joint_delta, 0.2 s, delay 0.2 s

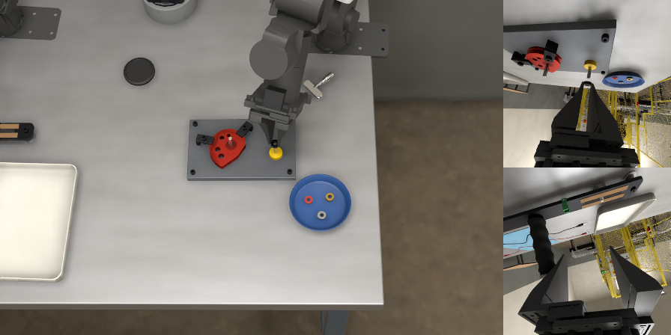R joints -20 -49 148 32 64 -13, 289 -316 115, 79 17 -59, -13 99 10, 75. L joints 22 -33 148 23 95 6, 298 218 62, 64 -15 -75, 24 97 0, 13. Camera 897 286 1273, -41 -8 -91, -9 100 -5

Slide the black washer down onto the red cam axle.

L526505449542444433490
